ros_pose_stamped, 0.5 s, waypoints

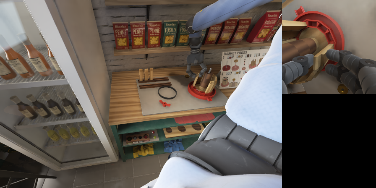R 492 -811 151, -21 -17 -96, 79 56 -27, 19, tips 0 -38 177, 15 4 173, -15 3 173. Base. Camera 123 -57 639, 60 -41 -68, -57 -82 0
pose: {position: {x: 0.4922, y: -0.8114, z: 0.1508}, orientation: {x: -0.455, y: -0.880, z: 0.124, w: 0.056}}
gripper: {position: 0.0189}
thumb: {thumb_x: 0.0000, thumb_y: -0.0379, thumb_z: 0.1772}
index: {index_x: 0.0152, index_y: 0.0036, index_z: 0.1735}
middle: {middle_x: -0.0152, middle_y: 0.0034, middle_z: 0.1731}
base: {forward: 0.0000, left: 0.0000, turn_left: 0.000}

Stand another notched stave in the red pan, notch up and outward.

pose: {position: {x: 0.5441, y: -0.7690, z: 0.2256}, orientation: {x: -0.259, y: -0.956, z: 0.133, w: 0.028}}
gripper: {position: 0.0185}
thumb: {thumb_x: 0.0000, thumb_y: -0.0374, thumb_z: 0.1773}
index: {index_x: 0.0152, index_y: 0.0034, index_z: 0.1735}
middle: {middle_x: -0.0152, middle_y: 0.0037, middle_z: 0.1730}
